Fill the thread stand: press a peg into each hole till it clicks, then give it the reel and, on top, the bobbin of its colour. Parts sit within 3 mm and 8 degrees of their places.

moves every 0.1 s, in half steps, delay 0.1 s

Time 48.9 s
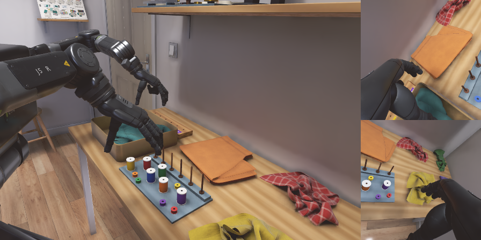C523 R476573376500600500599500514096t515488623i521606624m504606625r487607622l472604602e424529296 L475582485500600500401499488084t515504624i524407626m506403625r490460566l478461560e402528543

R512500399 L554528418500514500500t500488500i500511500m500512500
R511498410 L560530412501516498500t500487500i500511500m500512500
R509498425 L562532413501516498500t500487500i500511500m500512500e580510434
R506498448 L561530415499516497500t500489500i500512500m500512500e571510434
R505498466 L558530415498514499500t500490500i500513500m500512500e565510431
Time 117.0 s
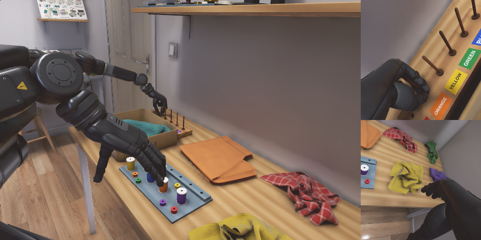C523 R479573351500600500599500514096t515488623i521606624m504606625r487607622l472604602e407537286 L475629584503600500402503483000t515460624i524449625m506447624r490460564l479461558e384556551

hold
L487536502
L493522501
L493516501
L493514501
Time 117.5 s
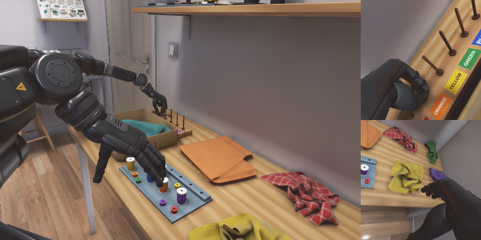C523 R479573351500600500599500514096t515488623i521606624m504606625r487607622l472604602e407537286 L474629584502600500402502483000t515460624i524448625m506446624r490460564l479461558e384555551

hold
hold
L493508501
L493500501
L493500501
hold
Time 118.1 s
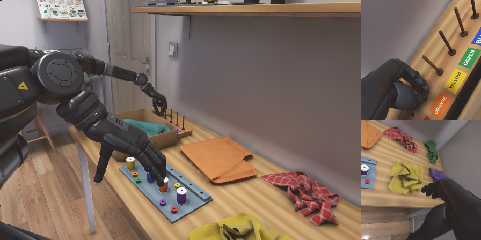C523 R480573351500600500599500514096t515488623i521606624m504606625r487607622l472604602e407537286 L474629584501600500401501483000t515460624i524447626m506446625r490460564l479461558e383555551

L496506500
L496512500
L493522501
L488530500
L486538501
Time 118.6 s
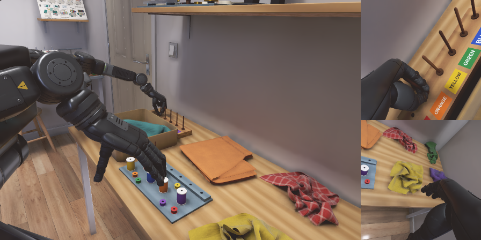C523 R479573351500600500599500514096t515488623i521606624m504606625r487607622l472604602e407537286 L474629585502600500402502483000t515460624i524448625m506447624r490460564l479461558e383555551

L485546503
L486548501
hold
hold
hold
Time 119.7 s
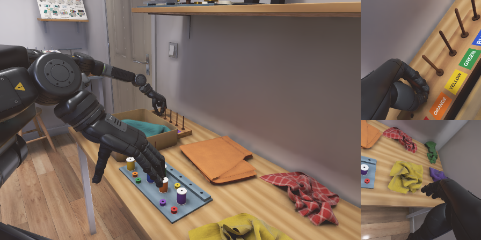C523 R479573350500600500599500514096t515488623i521606624m504606625r487607622l472604602e407536286 L473630585505600500402505482000t515460624i524448625m506447624r490460564l479461558e383557551

hold
hold
L488534500
L496510500t500502500i500495501m500497501
L500500500t500507501i501490501m500492501r500500501l500500501
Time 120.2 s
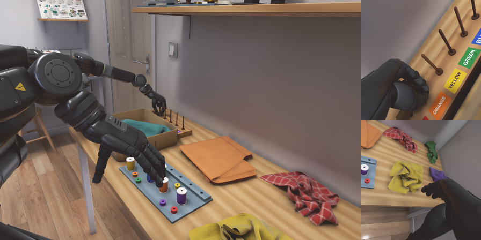C523 R479573351500600500599500515096t515488623i521606624m504606625r487607622l472604602e408537286 L474630585503600500402503483000t515461624i523448625m506446625r490460564l479461558e383556551

L498490499t500511501i501489500m500489501r500500502
L498466499i501486500m500489500
L499440497t500506500i500490500m500494500e487470507
L499412497i499496500e482462508
L500398491e477462508
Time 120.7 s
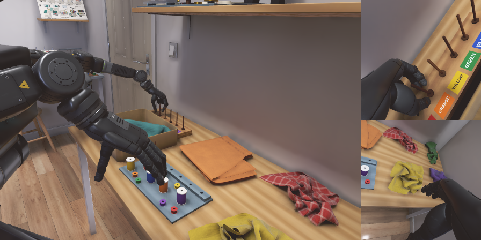C523 R480573352500600500599500515096t515488623i521606624m504606625r487607622l472604602e407537286 L473620585500600500401500483023t515472625i524433625m506434625r490460566l479461559e380551553

L502410460i500501500e468468508
L503438424e468476508
L505466395
L505486382
L507496376499502502500
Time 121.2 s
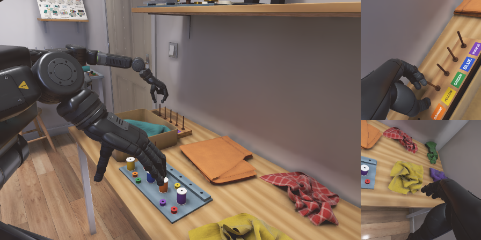C523 R479573351500600500599500514096t515488623i521606624m504606625r487607622l472604602e407537286 L474606567500600500401501483024t515472625i524434625m506434625r490460566l479461559e374546554

L505500375
L507498376
L507500376498502499500
L507500376e528498495
L507500376e538494493
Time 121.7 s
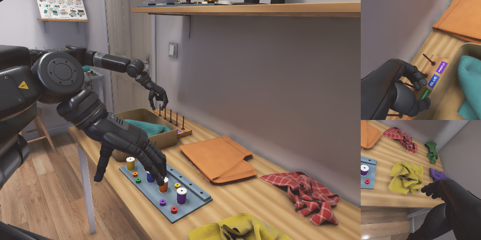C523 R480573351500600500599500514096t515488623i521606624m504606625r487607622l472604602e407537286 L476606536500600500401500485024t515472625i524434625m506434625r490460566l479461559e376546554

L507498376
L506500378499502502500
L507498379
L506500378500502500500
L505500379
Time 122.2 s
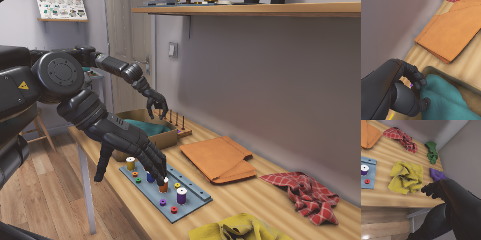C523 R480573351500600500599500514096t515488623i521606624m504606625r487607622l472604602e407537286 L477606506500600500401500486024t515472625i524434625m506434625r490460566l479461559e390546550

L505500379
L506502380e582506458
L506504385500502500500e584502450
L505510404
L501516423
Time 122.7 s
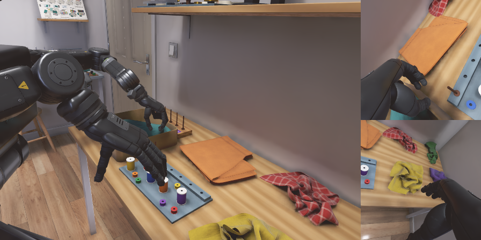C523 R480573351500600500599500514096t515488623i521606624m504606625r487607622l472604602e407537286 L479607478500600500401500487024t515472625i524434625m506434625r490460566l479461559e410548540

L499520452
L501520473
L500516491
L498506499
hold
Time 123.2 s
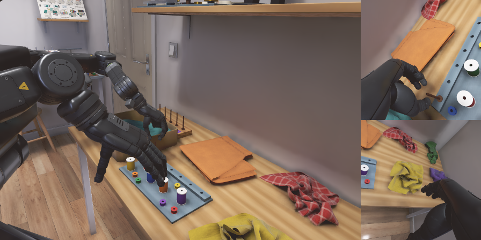C523 R480573351500600500599500515096t515488623i521606624m504606625r487607622l472604602e407537286 L479611471500600500401500487024t515472625i524434625m506434625r490460566l479461559e415551535

hold
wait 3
L498500504
hold
hold
hold
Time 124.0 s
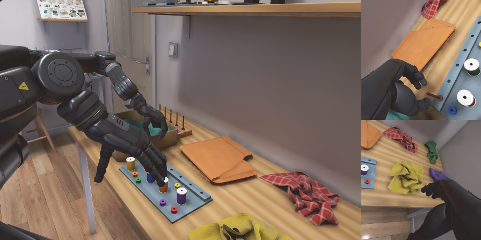C523 R480573351500600500599500514096t515488623i521606624m504606625r487607622l472604602e407537286 L479611471500600500401500487024t515472625i524434625m506434625r490460566l479461559e414551536

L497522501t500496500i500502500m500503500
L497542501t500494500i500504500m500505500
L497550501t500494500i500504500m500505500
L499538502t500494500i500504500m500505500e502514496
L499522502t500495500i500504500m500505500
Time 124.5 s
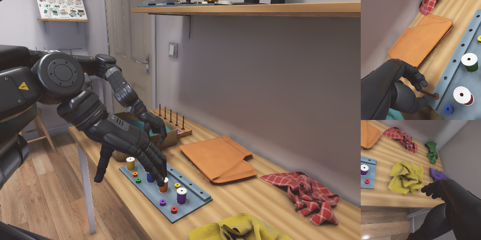C523 R480573351500600500599500514096t515488623i521606624m504606625r487607622l472604602e407537286 L479620471500600500401500487012t515466625i524438625m506439625r490460566l479461559e414555535

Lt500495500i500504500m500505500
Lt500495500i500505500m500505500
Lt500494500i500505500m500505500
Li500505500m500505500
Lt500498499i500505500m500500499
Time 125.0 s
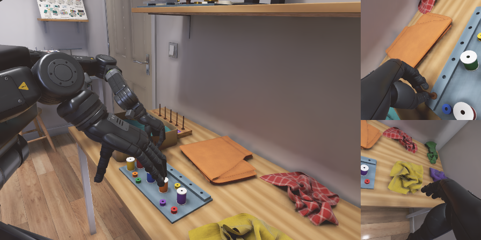C523 R480573351500600500599500514096t515488623i521606624m504606625r487607622l472604602e407537286 L479621471500600500401500487000t515459625i524445625m506447626r490460566l479461559e415555535

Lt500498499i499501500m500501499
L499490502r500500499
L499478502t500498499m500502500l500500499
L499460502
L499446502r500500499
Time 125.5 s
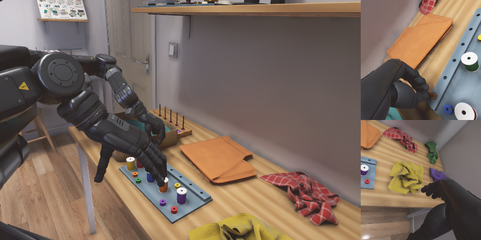C523 R480573351500600500599500514096t515488623i521606624m504606625r487607622l472604602e407537286 L479617471500600500401500487000t515458624i523445626m506447625r490460565l478461559e414554535

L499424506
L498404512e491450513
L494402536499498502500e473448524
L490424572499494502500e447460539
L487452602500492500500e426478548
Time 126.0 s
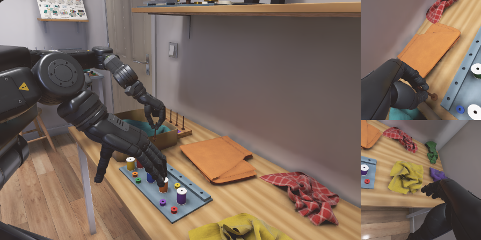C523 R480573351500600500599500515096t515488623i521606624m504606625r487607622l472604602e407537286 L478597478500600500401500485000t515458624i523445626m506447625r490460565l478461558e409544540

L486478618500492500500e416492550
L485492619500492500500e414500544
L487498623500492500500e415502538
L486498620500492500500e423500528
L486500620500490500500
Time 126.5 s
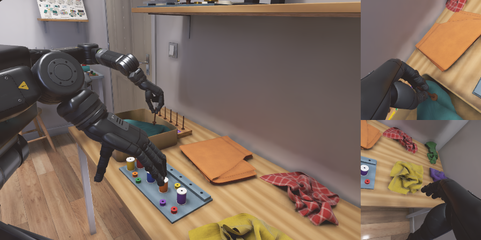C523 R480573351500600500599500514096t515488623i521606624m504606625r487607622l472604602e407537286 L475595507500600500402500478000t515458624i523445626m506447625r490460565l478461558e388543551

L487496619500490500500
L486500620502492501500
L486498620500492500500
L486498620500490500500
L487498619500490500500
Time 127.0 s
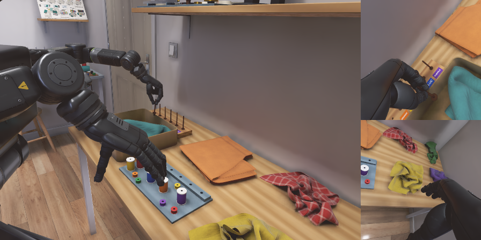C523 R480573351500600500599500514096t515488623i521606624m504606625r487607622l472604602e407537286 L472594536500600500404500471000t515458624i523445626m506447625r490460565l478461558e373544554

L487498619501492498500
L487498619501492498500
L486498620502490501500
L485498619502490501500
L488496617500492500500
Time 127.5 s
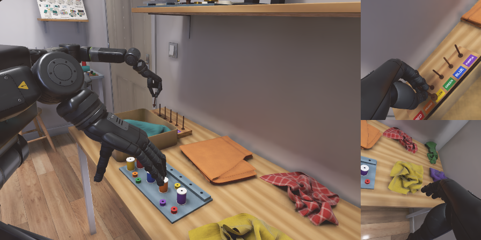C523 R479573351500600500599500514096t515488623i521606624m504606625r487607622l472604602e407537286 L469594566499600500407499464000t515458624i523445626m506447625r490460565l478461558e368544555

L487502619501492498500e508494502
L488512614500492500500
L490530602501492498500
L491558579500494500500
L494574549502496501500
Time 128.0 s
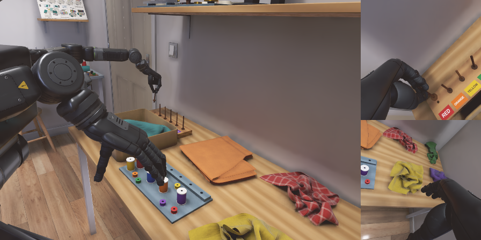C523 R479573351500600500599500514096t515488623i521606624m504606625r487607622l472604602e407537286 L466600592500600499409500458000t515458624i523445626m506447625r490460565l478461558e372545554

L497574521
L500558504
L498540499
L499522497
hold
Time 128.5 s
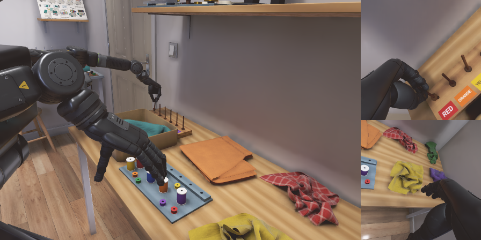C523 R480573351500600500599500514096t515488623i521606624m504606625r487607622l472604602e407537286 L465614595500600500410499457000t515458624i523445626m506448625r490460565l478461558e375548554

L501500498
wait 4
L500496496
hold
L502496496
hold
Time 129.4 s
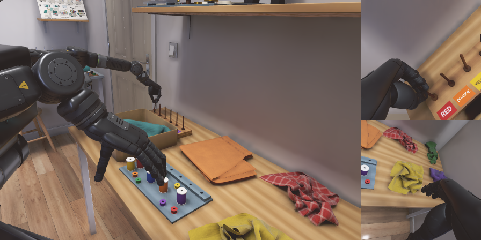C523 R480573351500600500599500514096t515488623i521606624m504606625r487607622l472604602e407537286 L466614595500600500410500457000t515458624i523445626m506447625r490460565l478461558e375548554

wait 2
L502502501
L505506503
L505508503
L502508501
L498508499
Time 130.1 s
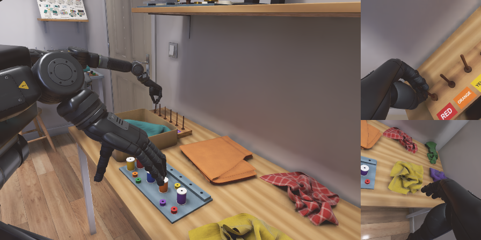C523 R480573351500600500599500514096t515488623i521606624m504606625r487607622l472604602e407537286 L467616596500600500410499457000t515458624i523445626m506447625r490460565l478461558e376549553

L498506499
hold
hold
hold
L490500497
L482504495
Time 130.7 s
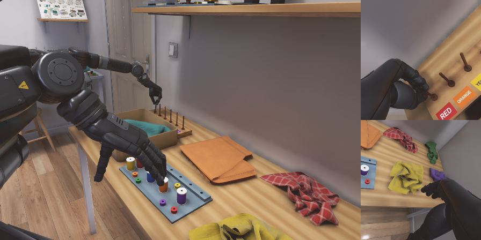C523 R480573351500600500599500514096t515488623i521606624m504606625r487607622l472604602e407537286 L467617596500600500410500457000t515458624i523445626m506448625r490460565l478461558e376549554

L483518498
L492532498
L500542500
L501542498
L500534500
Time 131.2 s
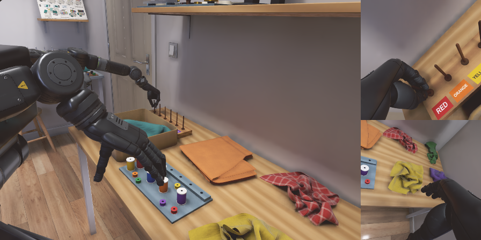C523 R479573351500600500599500514096t515488623i521606624m504606625r487607622l472604602e407537286 L464624595500600500410500457000t515458624i523445626m506448625r490460565l478461558e376551553

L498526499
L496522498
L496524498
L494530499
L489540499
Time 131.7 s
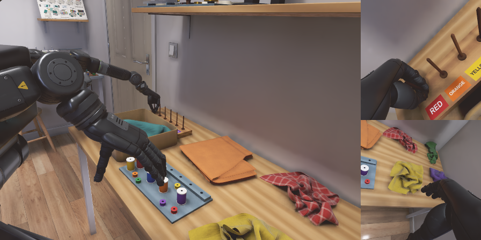C523 R479573351500600500599500514096t515488623i521606624m504606625r487607622l472604602e407537286 L465629595501600500410501457000t515458624i523446625m506449625r490460565l478461558e377553553

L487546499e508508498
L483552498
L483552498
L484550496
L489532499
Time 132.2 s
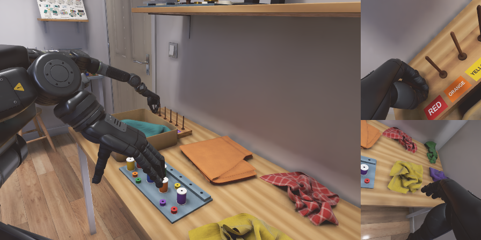C523 R479573350500600500599500514096t515488623i521606624m504606625r487607622l472604602e407537286 L465630595505600501410504456000t515458624i523446625m506449624r490460565l478461558e377553553

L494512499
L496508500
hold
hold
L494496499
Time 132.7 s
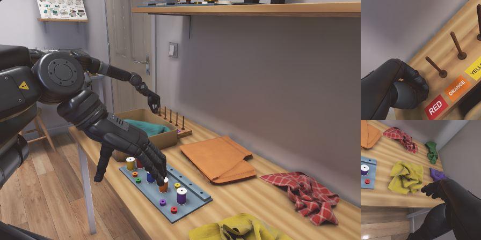C523 R479573351500600500599500515096t515488623i521606624m504606625r487607622l472604602e407537286 L464630595501600500410501457000t515458624i523446625m506448625r490460565l478461558e377553553

L495480497t500506501i501494500m500493501
L498454499t500518502i501486501m500483501r500500501l500500501
L500426500t500526501i500483500m500476500
L500400496t500522500i499482500m500480500
L501392485i499489499m500489499
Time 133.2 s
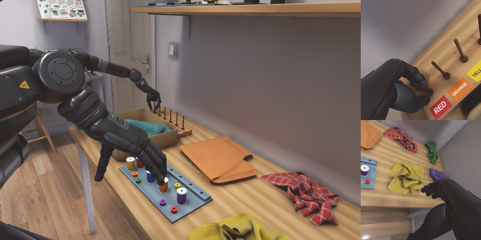C523 R480573352500600500599500515096t515488623i521606624m504606625r487607622l472604602e407537286 L464620595500600500410500457032t515476625i524430626m506428626r490460565l478461559e373549554

L510410453500504500500t500505499
L518444417500510500500
L525474393500514500500
L527492385500514500500
L527502385500512500500e509496500
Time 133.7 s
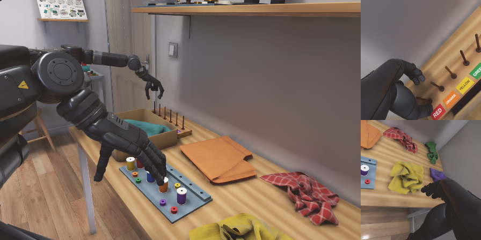C523 R479573351500600500599500514096t515488623i521606624m504606625r487607622l472604602e407537286 L467605579500600500407500463048t515485624i523422625m506422625r490460566l478461559e369546555

L528506383498512499500e516492500
L528504383498514499500e522494498
L528506383499514502500e527502497
L528506383499514502500
L526506386500512500500
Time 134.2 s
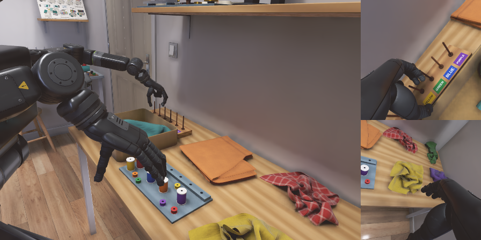C523 R480573351500600500599500514096t515488623i521606624m504606625r487607622l472604602e407537286 L474606550500600500404500473048t515485624i523422625m506422625r490460566l478461559e374546554

L527504385500514500500
L525504384500514500500
L528506383500514500500
L527506385500512500500e562502482
L527506385500512500500e567500478
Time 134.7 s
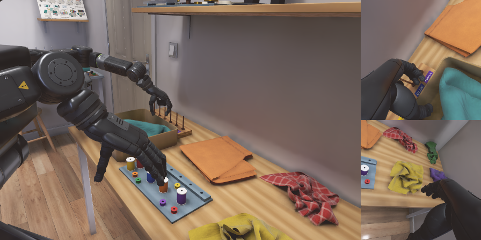C523 R480573351500600500599500514096t515488623i521606624m504606625r487607622l472604602e407537286 L481608522500600501401500485048t515485624i523422625m506422625r490460566l478461559e387547551

L527504385498512499500e566502475
L525504384498514499500e573506467
L524504385500514500500
L526504386500514500500
L527506385500514500500
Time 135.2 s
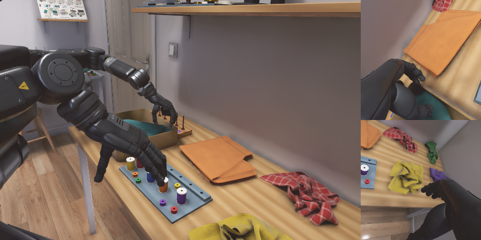C523 R480573351500600500599500514096t515488623i521606624m504606625r487607622l472604602e407537286 L487609494500600500400500496048t515485624i523422625m506422625r490460566l478461559e405549543

L527506385500512500500e575508446
L524504385500512500500e574504440
L524504385500514500500e569506437
L526504386500514500500e569506428
L526504386498512499500
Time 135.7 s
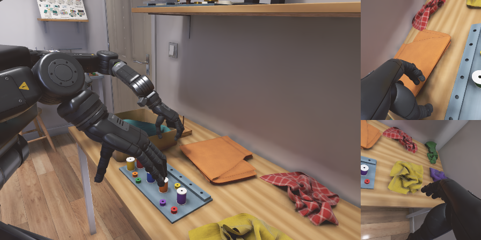C523 R480573351500600500599500514096t515488623i521606624m504606625r487607622l472604602e407537286 L494611465499600500400499507048t515485624i523422625m506422625r490460566l478461559e423550527

L524504385498512499500
L523504387498512499500
L523504387500514500500e551508412
L525504388501514498500e547504407
L525504388499514497500e541506404
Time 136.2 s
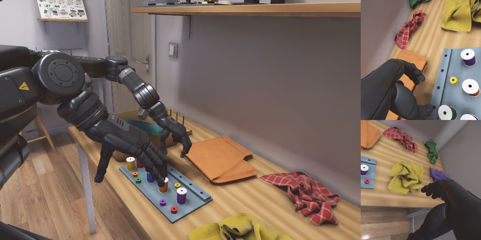C523 R480573351500600500599500514096t515488623i521606624m504606625r487607622l472604602e407537286 L501613436499600500402499518048t515485624i523422625m506422625r490460566l478461559e437553506

L524508390498512499500e533510402
L521514395498512499500e526514403
L518524414500510500500
L512532436499508497500
L508532465
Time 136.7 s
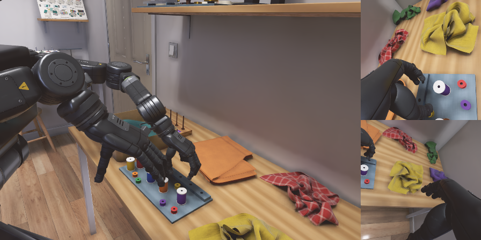C523 R480573351500600500599500514096t515488623i521606624m504606625r487607622l472604602e407537286 L506617411499600500404499527048t515485624i523422625m506422625r490460566l478461559e442556485

L501526485
L499514497500500500500
hold
hold
hold
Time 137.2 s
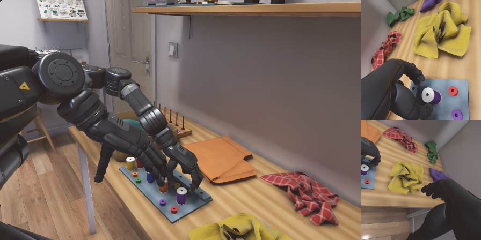C523 R480573351500600500599500515096t515488623i521606624m504606625r487607622l472604602e407537286 L507622408500600500404500529048t515485624i523422625m506422625r490460566l478461559e442559482

hold
hold
L497498505
hold
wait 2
L496516503t500496500i500503500m500503500
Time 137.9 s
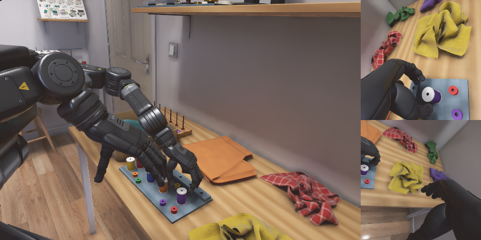C523 R480573351500600500599500514096t515488623i521606624m504606625r487607622l472604602e407537286 L507622408500600500404500529048t515485624i523422625m506422625r490460566l478461559e442559482

L496534503t500494500i500505500m500505500
L496542503t500494500i500505500
L499532502t500495500i500505500m500505500
L499518502t500496500i500505500m500505500
Lt500497500i500505500m500505500
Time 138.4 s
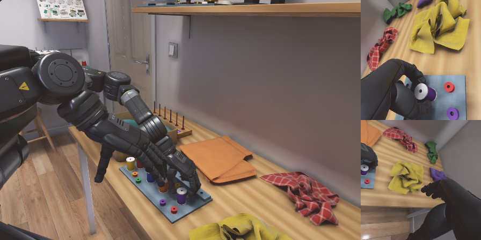C523 R480573351500600500599500514096t515488623i521606624m504606625r487607622l472604602e407537286 L507629408500600500404499529034t515477624i523429625m506429625r490460566l478461559e441564481

Lt500496500i500505500m500505500
Lt500496500i500505500m500505500
Lt500496500i500505500m500505500
Lt500499500i500501500m500501500
Lt500494499i500502499m500501499r500500499l501500499
